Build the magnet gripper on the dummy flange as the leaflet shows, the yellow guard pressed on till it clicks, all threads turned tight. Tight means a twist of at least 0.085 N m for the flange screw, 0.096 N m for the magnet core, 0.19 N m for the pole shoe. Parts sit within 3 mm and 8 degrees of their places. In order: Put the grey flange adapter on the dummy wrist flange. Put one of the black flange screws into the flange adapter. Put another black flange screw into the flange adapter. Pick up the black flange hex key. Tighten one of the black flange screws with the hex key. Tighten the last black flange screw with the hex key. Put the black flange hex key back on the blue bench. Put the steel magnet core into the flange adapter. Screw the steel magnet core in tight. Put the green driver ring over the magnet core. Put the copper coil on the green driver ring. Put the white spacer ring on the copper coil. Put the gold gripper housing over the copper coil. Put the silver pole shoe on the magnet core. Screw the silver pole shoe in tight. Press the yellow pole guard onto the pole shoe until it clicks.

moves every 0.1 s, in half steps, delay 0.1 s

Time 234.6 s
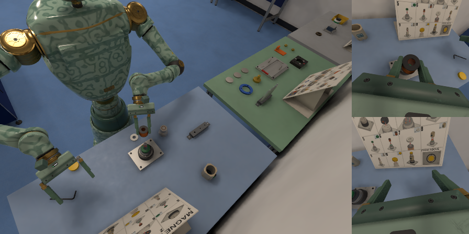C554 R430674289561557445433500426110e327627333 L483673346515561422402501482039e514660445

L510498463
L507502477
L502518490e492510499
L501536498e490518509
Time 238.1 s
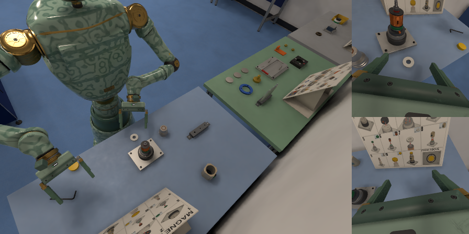C554 R430674290561557445433500426110e327627333 L466698370505559419400500494109e509673468

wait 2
L501510492500500500484
L500522483500500500460
L499538474500500500460
L501548468500500500487
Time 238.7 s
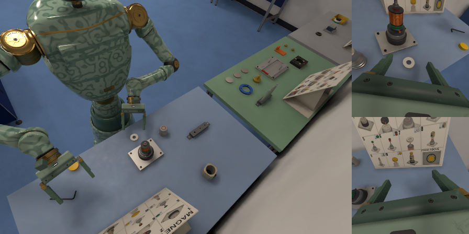C554 R430674290561557445433500426110e327627333 L466702368505559419400500493065e508674466

L501544475
L500532487
L498518495
hold
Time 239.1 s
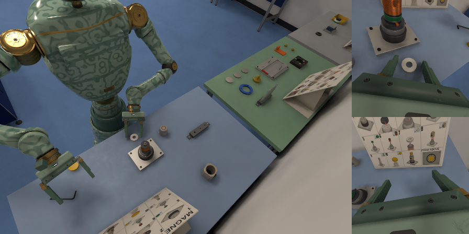C554 R430674290561557445433500426110e327627333 L466710363505559419400500493061e506675464

hold
L501498503500500500460
L501498503500500500460
L500500500500500500460
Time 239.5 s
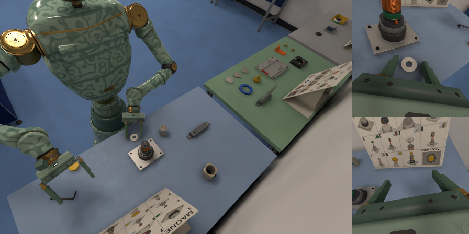C554 R430674290561557445433500426110e327627333 L466711363505559419400500493042e506675464

L500500500500500500490
L500500500500500500490
L500500500500500500490
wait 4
L503470499
L509438493500498500500
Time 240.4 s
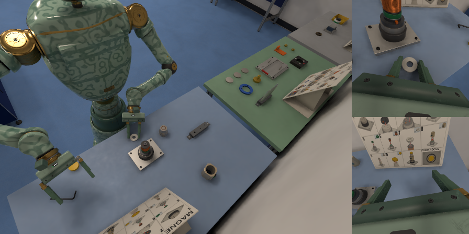C554 R430674290561557445433500426110e327627333 L466710363505559419400500493040e507675464

L520414482500494500500
L528398470500490500500
L532392465502488501500
L530396466500488500500
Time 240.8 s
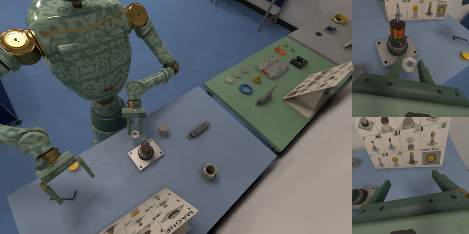C554 R430674290561557445433500426110e327627333 L471690358509559420401500488040e510670455

L524418475500490500500
L516446485500494500500
L509472493
hold
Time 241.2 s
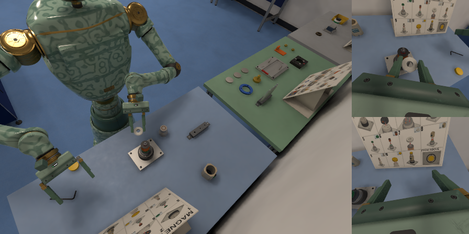C554 R430674290561557445433500426110e327627333 L476675353514559420402500482040e511666449

L500498500
hold
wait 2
L515500478
L532500454
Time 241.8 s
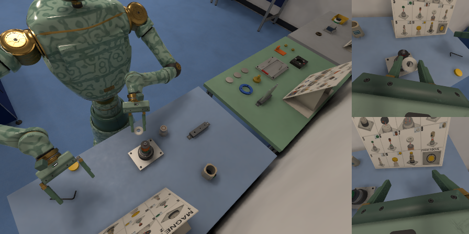C554 R430674290561557445433500426110e327627333 L476675352514559420402500482040e511665448

L538500446
L534502451
L519518471
L505536493e491516507
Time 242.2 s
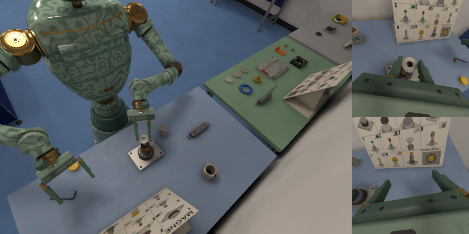C554 R430674289561557445433500426110e327627333 L484676341515559421402500482040e512661444

L499534502499500497500e489518511
L499524502e493510508
L500512500500500500500
L499506502
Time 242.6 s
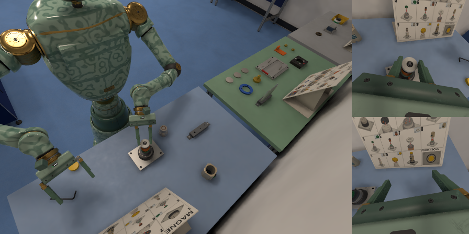C554 R430674290561557445433500426110e327626333 L484682341515558420402501482040e510664445

hold
hold
L500502500
L500504500
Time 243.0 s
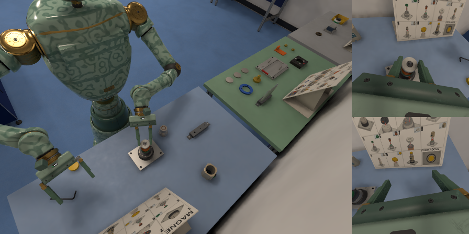C554 R430674290561557445433500426110e327627333 L484683341515558420402501482040e510664446

hold
L499502502500500500516
hold
L500500500
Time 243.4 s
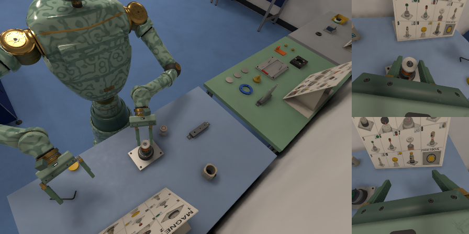C554 R430674290561557445433500426110e327627333 L484683341515558420402501482056e510664446

hold
hold
hold
L498490512
L496480526
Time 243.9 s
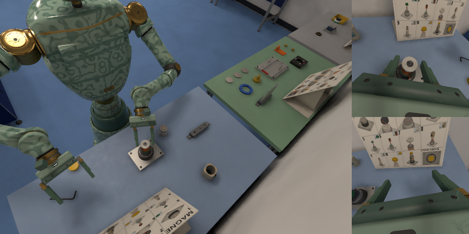C554 R430674289561557445433500426110e327627333 L484683342515558420402501482056e510664446

L498470544
L506464558500498500509
L541474562500492500500
L577488561500488500508
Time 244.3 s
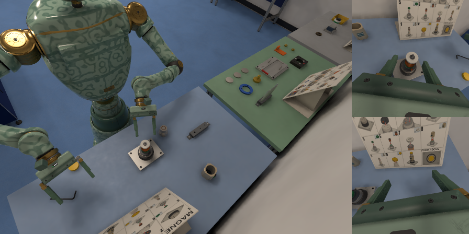C554 R430674290561557445433500426110e327627333 L487676353517558420402501480065e515663454

L597498560500486500500
L605500561500486500509
L605498561500486500500
L603498560500484500508
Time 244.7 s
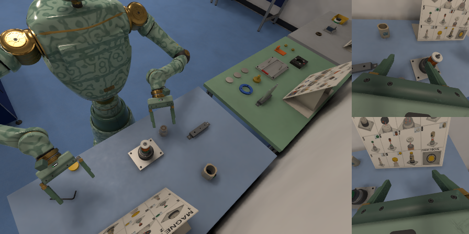C554 R430674290561557445433500425110e327627333 L509676366525558423405500470082e524657473

L603500560500484500500e519468580
L604500558500486500508
L603500560500486500500
L603498560498484499509
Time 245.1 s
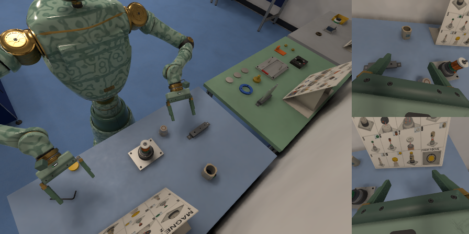C554 R430674290561557445433500426110e327627333 L532676379533558426409500459098e528648490

L600498559498486499500
L594498557501486498503
L575498545501488498500
L549500529500494500500
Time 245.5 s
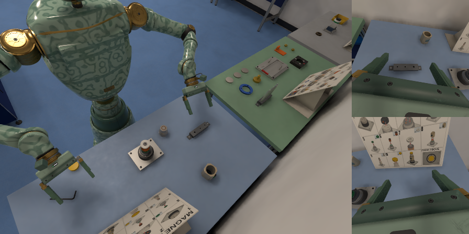C554 R430674290561557445433500426110e327627333 L552675391541557429413500450110e529640501

L524500515500496500500
hold
hold
hold
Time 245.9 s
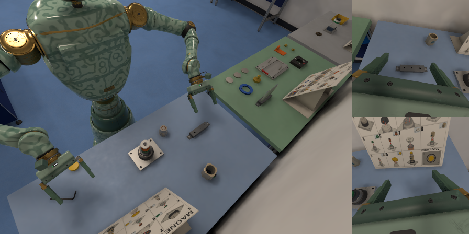C554 R430674290561557445433500426110e327627333 L555675393542557430414500448110e529638503

hold
B500502496
B502508483
B504516466
B505524452
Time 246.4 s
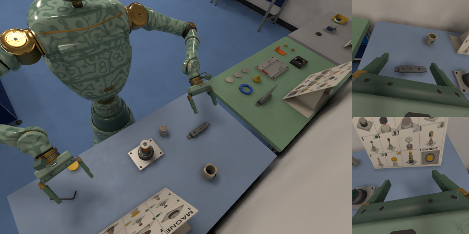C554 R426674290559557443431500428110e325627339 L554675388540557428413500452110e535638497

B506529442
B507530437
B507530437
B506527445
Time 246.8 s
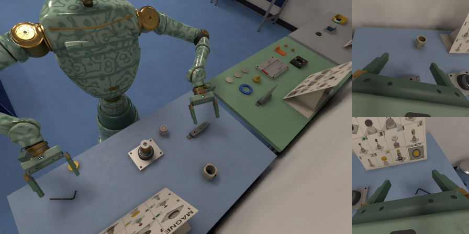C554 R410674294548557434419500442110e318627361 L553675368526557422405500468110e553638478

B504520458
B502513472
hold
hold
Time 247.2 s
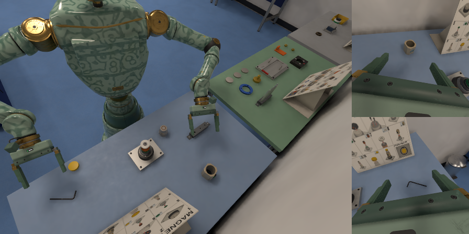C554 R399674298540557429413500451110e316627371 L550675355518557420402500479110e561638468

hold
hold
hold
E512495
